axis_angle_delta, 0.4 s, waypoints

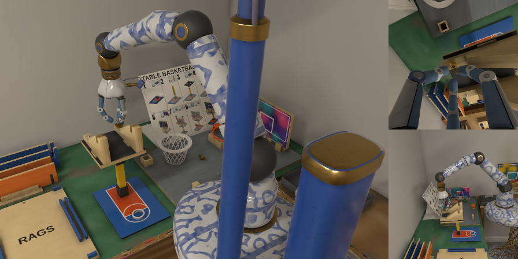R 570 153 1045, 0 -1 -100, -67 75 0, 22, tips 0 -19 146, 16 10 147, -16 9 146. Base. Camera -461 493 1657, 72 -45 -53, -52 -85 1

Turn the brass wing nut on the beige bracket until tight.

position: 0.1 0.0 -1.1; rotation: 0.00 0.00 -1.00 6.5; gripper: 2.1; thumb: 0.0 -0.1 0.0; index: 0.0 0.0 -0.1; middle: 0.0 0.0 0.0
base: 0.0 0.0 0.0
